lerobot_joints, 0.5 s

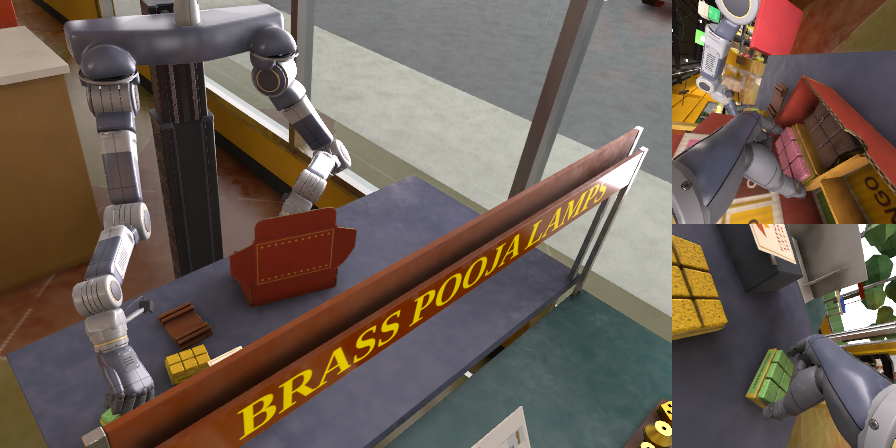R joints 16 44 8 53 11 -56 -61, 677 -384 34, 18 -36 -91, 89 45 0, 58, tips 15 -3 125, 15 97 126, 6 43 72, -10 40 64, -21 39 58. L joints 46 36 -80 98 60 -60 -69, 466 18 59, 45 -12 -89, 13 99 -7, 61, tips 15 5 125, 15 -96 126, 6 -46 62, -10 -43 56, -22 -42 51. Torso joints 585. Base. Camera 1360 -401 963, -66 45 -60, 51 86 7
{"right_j1.pos": 15.7, "right_j2.pos": 44.0, "right_j3.pos": 7.9, "right_j4.pos": 52.9, "right_j5.pos": 11.3, "right_j6.pos": -56.3, "right_j7.pos": -60.8, "right_grip.pos": 60, "right_thumb_x.pos": 15.0, "right_thumb_y.pos": -2.8, "right_thumb_z.pos": 125.1, "right_index_x.pos": 15.0, "right_index_y.pos": 96.6, "right_index_z.pos": 126.0, "right_middle_x.pos": 6.5, "right_middle_y.pos": 43.4, "right_middle_z.pos": 72.2, "right_ring_x.pos": -9.9, "right_ring_y.pos": 40.3, "right_ring_z.pos": 64.1, "right_little_x.pos": -21.2, "right_little_y.pos": 39.0, "right_little_z.pos": 57.8, "left_j1.pos": 46.3, "left_j2.pos": 36.0, "left_j3.pos": -79.7, "left_j4.pos": 98.4, "left_j5.pos": 59.6, "left_j6.pos": -60.3, "left_j7.pos": -69.4, "left_grip.pos": 64, "left_thumb_x.pos": 14.8, "left_thumb_y.pos": 5.3, "left_thumb_z.pos": 124.7, "left_index_x.pos": 15.0, "left_index_y.pos": -96.1, "left_index_z.pos": 126.5, "left_middle_x.pos": 6.3, "left_middle_y.pos": -45.5, "left_middle_z.pos": 62.5, "left_ring_x.pos": -10.0, "left_ring_y.pos": -43.0, "left_ring_z.pos": 55.7, "left_little_x.pos": -21.9, "left_little_y.pos": -41.9, "left_little_z.pos": 50.6, "t1.pos": 585.2, "forward.pos": 0.0, "left.pos": 0.0, "turn_left.pos": 0.0}

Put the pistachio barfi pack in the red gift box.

{"right_j1.pos": 15.8, "right_j2.pos": 44.1, "right_j3.pos": 7.9, "right_j4.pos": 52.6, "right_j5.pos": 11.3, "right_j6.pos": -56.1, "right_j7.pos": -61.0, "right_grip.pos": 45, "right_thumb_x.pos": 15.1, "right_thumb_y.pos": 7.8, "right_thumb_z.pos": 126.1, "right_index_x.pos": 15.2, "right_index_y.pos": 86.7, "right_index_z.pos": 127.3, "right_middle_x.pos": 6.5, "right_middle_y.pos": 43.5, "right_middle_z.pos": 66.5, "right_ring_x.pos": -9.7, "right_ring_y.pos": 40.2, "right_ring_z.pos": 58.6, "right_little_x.pos": -20.1, "right_little_y.pos": 40.0, "right_little_z.pos": 54.3, "left_j1.pos": 45.2, "left_j2.pos": 36.5, "left_j3.pos": -80.0, "left_j4.pos": 98.7, "left_j5.pos": 57.4, "left_j6.pos": -60.8, "left_j7.pos": -67.7, "left_grip.pos": 64, "left_thumb_x.pos": 15.0, "left_thumb_y.pos": 3.9, "left_thumb_z.pos": 125.1, "left_index_x.pos": 15.1, "left_index_y.pos": -98.1, "left_index_z.pos": 125.9, "left_middle_x.pos": 6.3, "left_middle_y.pos": -43.5, "left_middle_z.pos": 74.0, "left_ring_x.pos": -10.0, "left_ring_y.pos": -40.0, "left_ring_z.pos": 65.2, "left_little_x.pos": -20.9, "left_little_y.pos": -38.9, "left_little_z.pos": 59.1, "t1.pos": 585.1, "forward.pos": -0.1, "left.pos": 0.0, "turn_left.pos": 0.0}
